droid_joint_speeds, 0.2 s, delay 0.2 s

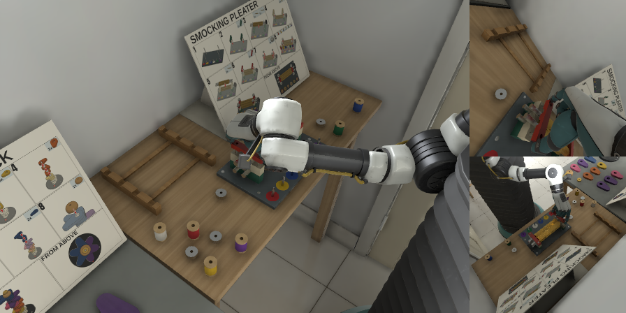R joints 15 1 85 -36 -81 31, 471 -347 96, -23 -27 -93, 78 -62 -1, 60, tips 15 -4 124, 15 96 126, 6 45 62, -10 43 56, -22 42 51. Torso joints 408. Base. Camera 538 357 789, -4 -70 -71, -100 2 3

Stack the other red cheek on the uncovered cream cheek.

[0.00, -0.01, -0.07, -0.02, 0.06, 0.04, 0.54, 0.000, 0.000, 0.000, 0.000, 0.000, 0.000, 0.000, 0.000, 0.000, 0.000, 0.000, 0.000, 0.000, 0.000, 0.000, 0.000, 0.000, 0.000, 0.00]
